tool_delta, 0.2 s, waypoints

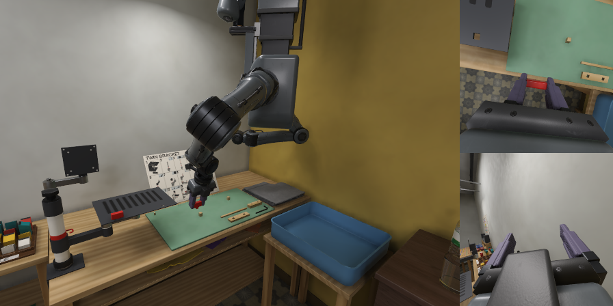R -136 182 1350, -91 -39 11, 14 -6 99, 94. L -124 450 868, -22 93 30, 80 0 60, 39. Base. Camera 1394, 1 26 97, 100 -2 0

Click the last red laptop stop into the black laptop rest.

R500500500500500500500 L506448485500500500490 B500500500
